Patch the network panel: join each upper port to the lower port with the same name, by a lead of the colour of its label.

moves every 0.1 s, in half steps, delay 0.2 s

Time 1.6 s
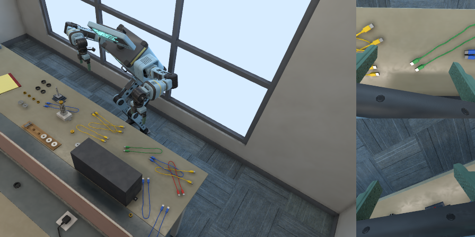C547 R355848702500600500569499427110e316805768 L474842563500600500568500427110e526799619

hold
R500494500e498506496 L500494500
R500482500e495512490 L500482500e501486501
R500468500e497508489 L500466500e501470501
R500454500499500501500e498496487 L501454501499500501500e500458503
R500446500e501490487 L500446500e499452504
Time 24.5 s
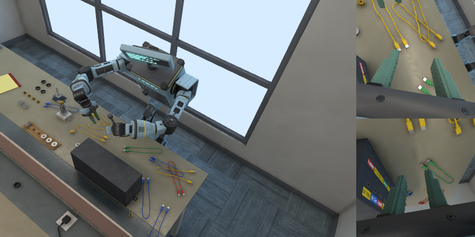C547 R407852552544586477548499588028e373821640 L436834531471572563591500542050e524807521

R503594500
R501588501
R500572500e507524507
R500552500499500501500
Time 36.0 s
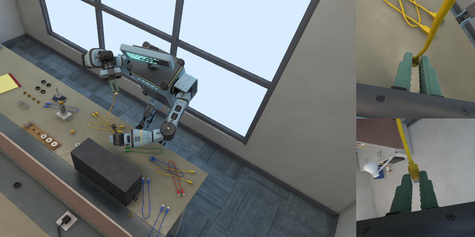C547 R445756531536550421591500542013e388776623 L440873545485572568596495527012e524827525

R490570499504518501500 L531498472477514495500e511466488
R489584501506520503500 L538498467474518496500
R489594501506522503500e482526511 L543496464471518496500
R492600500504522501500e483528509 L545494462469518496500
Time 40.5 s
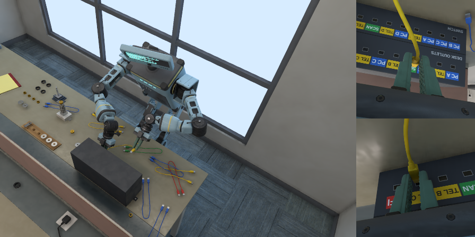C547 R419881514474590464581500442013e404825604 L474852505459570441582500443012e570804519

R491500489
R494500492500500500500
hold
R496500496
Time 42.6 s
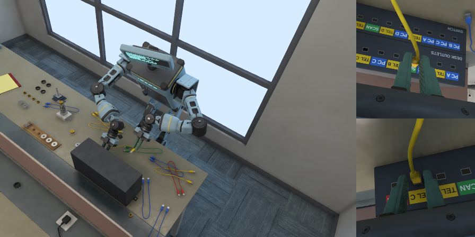C547 R419882514460571442582500442025e399829609 L474852505459570441582500443012e570804519

R500500500500500500475
hold
hold
hold
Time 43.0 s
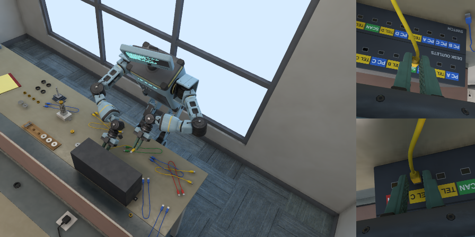C547 R419882514459571442582500442013e399829609 L474852505459570441582500443012e570804519

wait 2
R497500497
R494502492e504494496
R488504484499500501500e505494494
R480506477496500502500
R479508473493500505500
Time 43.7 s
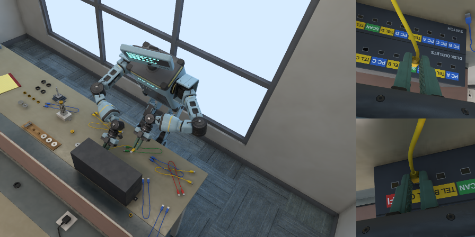C547 R419882513460571442582500442013e400828609 L474852505459570441582500443012e570804519

R476510470492500506500
R479508473499500501500
R477508474506500497500
hold
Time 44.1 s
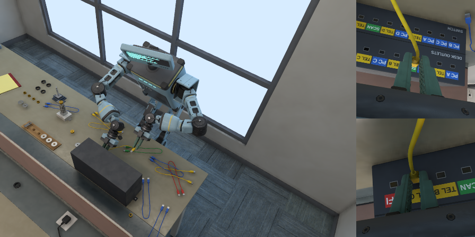C547 R418883512458569441582500442013e401828608 L474851506459569441582500443012e570804519

hold
hold
R491504489497500500500
R500502500500500500500
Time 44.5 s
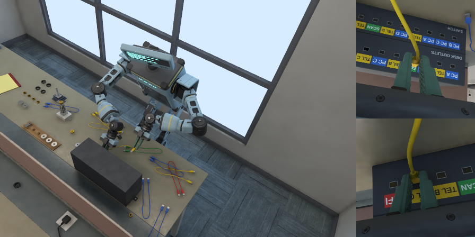C547 R418882512460573444582500442013e401828608 L474851506459569441582500443012e570804519

R500500500
R499500499500500500514
hold
hold
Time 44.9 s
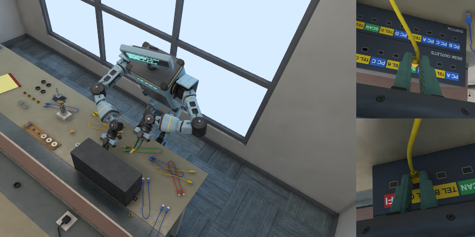C547 R418882512460573444582500442014e400828608 L474852505459570441582500443012e570804519

hold
R503498503
R511482515
R517464529e482480508
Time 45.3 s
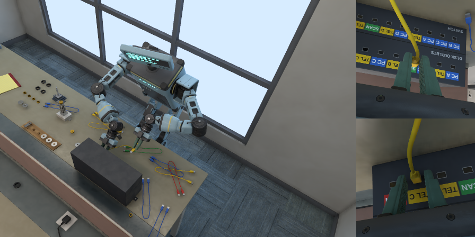C547 R418882512460573444582500442027e400828608 L474852505459570441582500443012e570804519

R519450544e471470514
R513444557e463472523 L496500502
R496442570501498499500e450472538 L482504511
R479446580501496499500e438468554 L463506523
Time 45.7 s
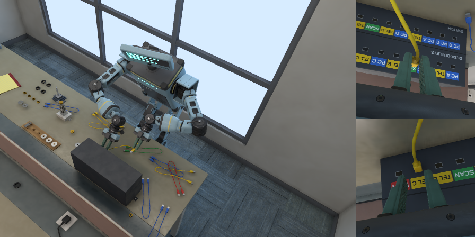C547 R421872521460573444582500442027e394823612 L473852505459570441582500443012e570804519

R462456584501494499500e434472567 L441510536
R452464583503492497500e435476578 L427512542
R445468582504492498500e436478588 L420514538
R440470581504492498500e442476594 L418516528
